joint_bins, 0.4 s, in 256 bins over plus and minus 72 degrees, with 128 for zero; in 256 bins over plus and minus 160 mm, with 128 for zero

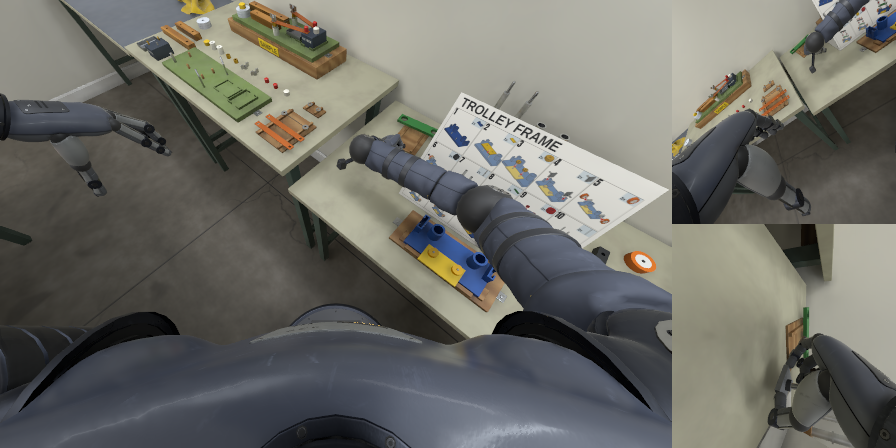R joints 53 13 -73 63 0 -89 45, 646 -203 20, -7 -67 -74, 99 -12 2, 22, tips 16 21 107, 17 72 108, 6 45 64, -9 41 58, -21 41 52. L joints 93 100 -77 127 107 -67 -13, 380 350 303, 0 0 -100, -77 64 0, 96, tips 15 12 123, 21 -106 124, 4 -106 125, -13 -107 122, -28 -104 102. Torso joints 643. Base. Head 0 63. Camera 113 0 614, 45 0 -89, 0 -100 0

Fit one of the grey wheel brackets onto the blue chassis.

123 142 142 161 142 123 129 19 127 129 127 128 127 127 128 128 128 127 129 127 128 129 127 128 128 128 128 128 128 128 255 128 128 128 128 128 128 128 128 128 128 128 128 128 128 128 128 128 128 128 128 128
